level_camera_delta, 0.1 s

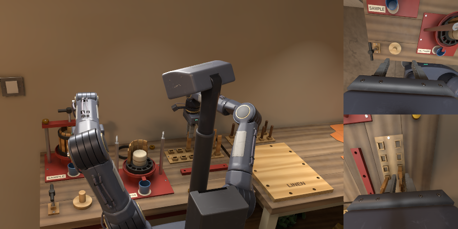R 151 883 1509, 0 100 0, -30 0 95, 24. L -251 777 1117, 0 100 0, 96 0 30, 62. Base. Camera 988, 3 46 89, 100 -7 0

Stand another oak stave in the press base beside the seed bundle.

R500500500500500500476 L500500500500500500500 B500500500
